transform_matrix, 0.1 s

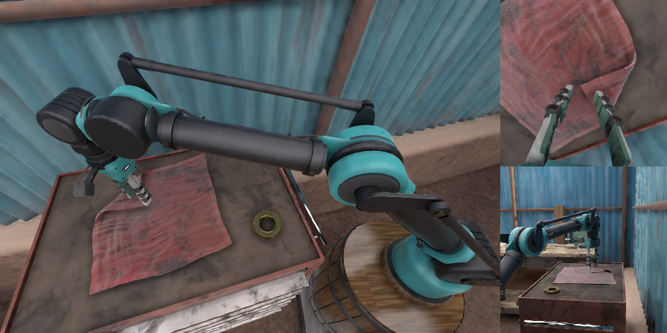R 372 782 55, 0 -1 -100, 45 89 0, 42. Camera 62 498 537, 63 -3 -78, -5 -100 0
matrix: -0.891 0.453 0.003 0.372 0.453 0.891 -0.006 0.782 -0.005 -0.004 -1.000 0.055; gripper: 0.042

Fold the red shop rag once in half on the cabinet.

matrix: -0.888 0.459 0.002 0.370 0.459 0.888 0.000 0.787 -0.002 0.001 -1.000 0.052
